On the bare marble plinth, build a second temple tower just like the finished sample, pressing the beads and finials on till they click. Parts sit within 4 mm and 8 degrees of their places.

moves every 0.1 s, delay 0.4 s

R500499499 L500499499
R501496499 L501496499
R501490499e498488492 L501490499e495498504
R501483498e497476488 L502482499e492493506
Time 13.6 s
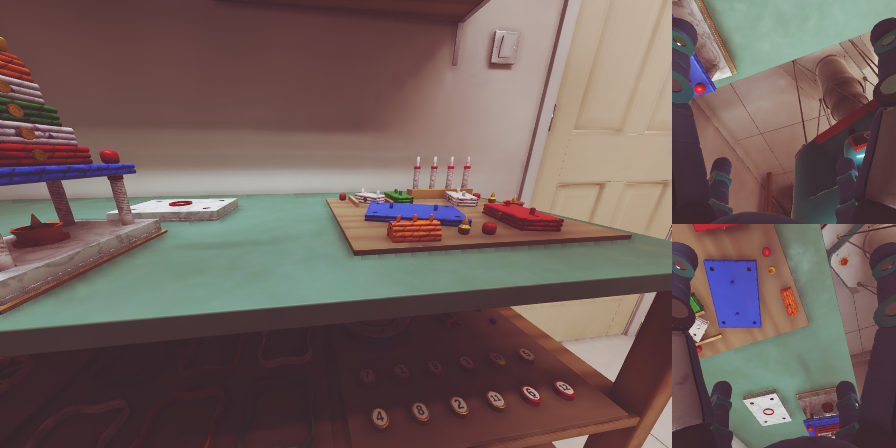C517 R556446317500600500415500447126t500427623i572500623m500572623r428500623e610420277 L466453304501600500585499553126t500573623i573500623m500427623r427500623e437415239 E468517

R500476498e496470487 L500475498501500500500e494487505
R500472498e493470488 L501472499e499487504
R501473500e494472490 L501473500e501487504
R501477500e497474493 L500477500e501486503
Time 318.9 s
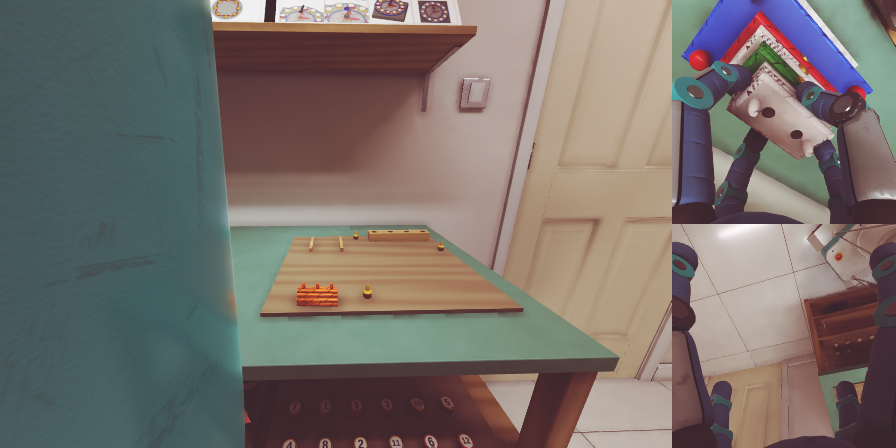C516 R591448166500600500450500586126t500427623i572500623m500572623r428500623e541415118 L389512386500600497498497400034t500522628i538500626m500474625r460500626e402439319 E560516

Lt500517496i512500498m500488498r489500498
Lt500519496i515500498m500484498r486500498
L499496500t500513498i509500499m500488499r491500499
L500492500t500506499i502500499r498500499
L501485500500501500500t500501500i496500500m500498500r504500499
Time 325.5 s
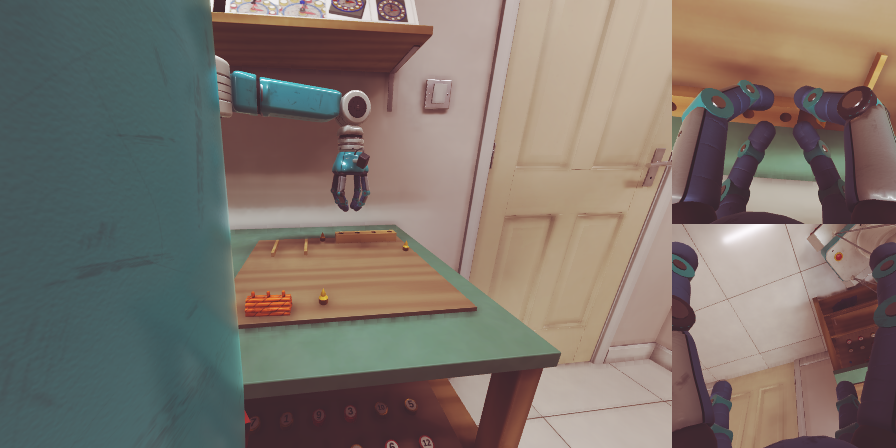C516 R591447166500600500450500586126t500427623i572500623m500572623r428500623e541415117 L514529386500600499447499415023t500519623i518500623m500482623r481500623e450474359 E560516

L541512500501502500500
L526515499
L512516499
L502510500500500499500
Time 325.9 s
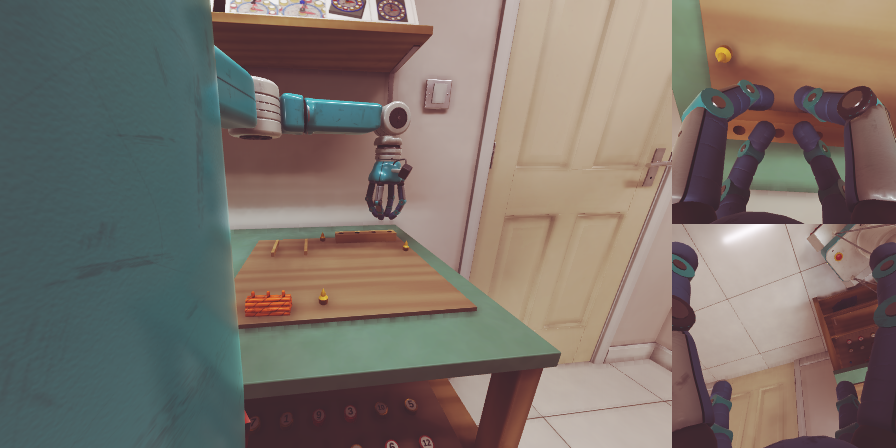C516 R591447166500600500450500586126t500427623i572500623m500572623r428500623e541415117 L535534386500600500445500416023t500519623i518500623m500482623r481500623e471480359 E560516

hold
L499499500
hold
hold
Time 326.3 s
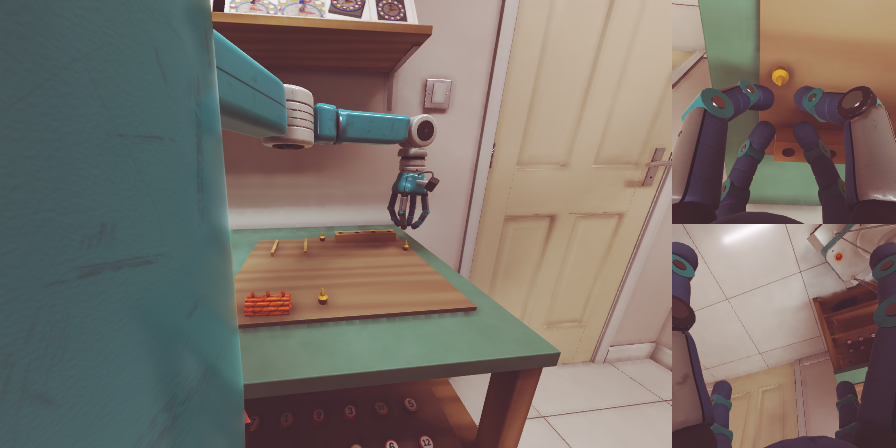C516 R591447166500600500450500586126t500427623i572500623m500572623r428500623e541415117 L545541386499600500444500417023t500519623i518500623m500482623r481500623e479484357 E560516

hold
hold
L499498500
hold
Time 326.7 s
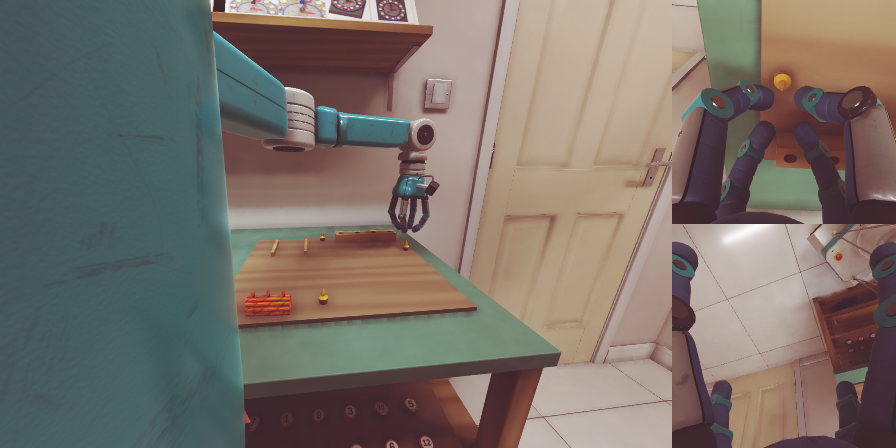C516 R591447166500600500450500586126t500427623i572500623m500572623r428500623e541415117 L545541386500600500444500417023t500519623i518500623m500482623r481500623e479484357 E560516

hold
hold
L500507499
L501517499
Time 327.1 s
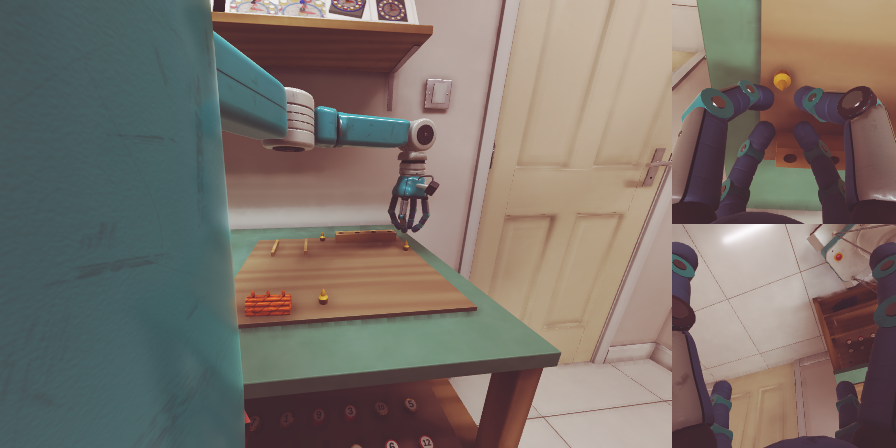C516 R591447166500600500450500586126t500427623i572500623m500572623r428500623e541415117 L545541386500600500444500417023t500519623i518500623m500482623r481500623e479484357 E560516

L501523499
L500523500500501500500
L500520499
L500513500
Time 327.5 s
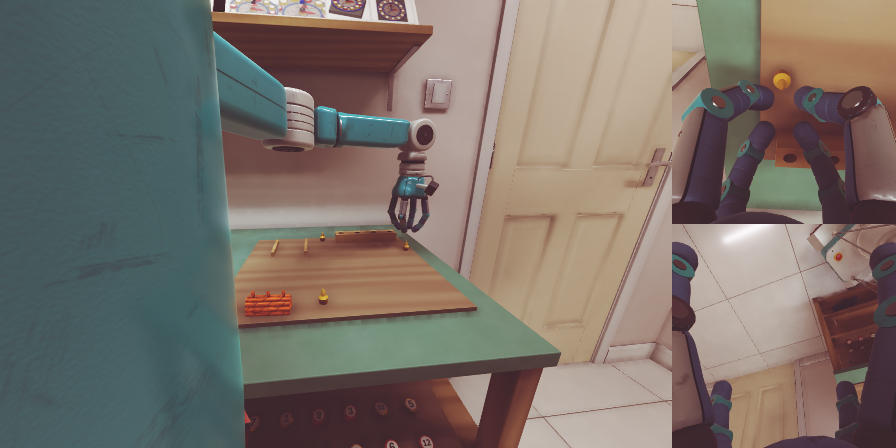C516 R591447166500600500450500586126t500427623i572500623m500572623r428500623e541415117 L545544386500600500444500417023t500519623i518500623m500482623r481500623e479486356 E560516

L499506500
hold
hold
hold
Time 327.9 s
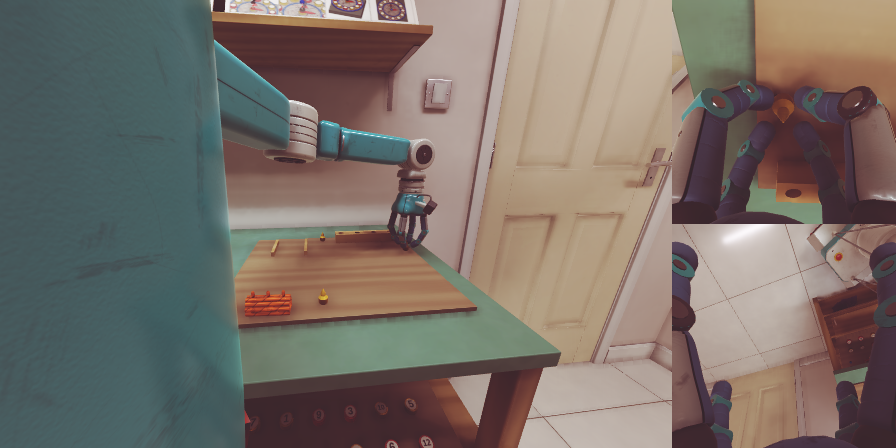C516 R591447166500600500450500586126t500427623i572500623m500572623r428500623e541415117 L545553386500600500443500418023t500519623i518500623m500482623r481500623e481490355 E560516

L501499499t500495500i495500500m500505500r505500500
hold
Lt500495500i494500500m500505500r506500500
L498498500t500495500i494500500m500506500r506500500
